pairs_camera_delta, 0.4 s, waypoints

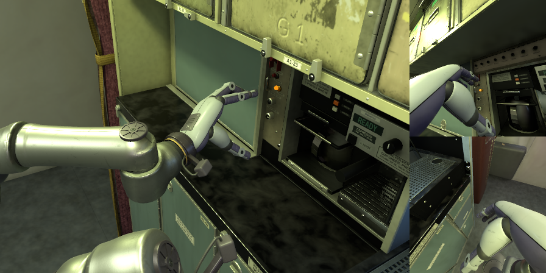R 46 307 513, 17 44 88, 53 71 -46, 106, tips 16 -12 136, 28 115 137, 5 116 138, -18 116 134. L 86 -26 769, 78 11 61, -6 99 -10, 106, tips 16 12 135, 28 -115 137, 6 -115 138, -18 -116 134. Camera 586, 2 -85 -53

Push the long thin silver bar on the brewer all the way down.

done
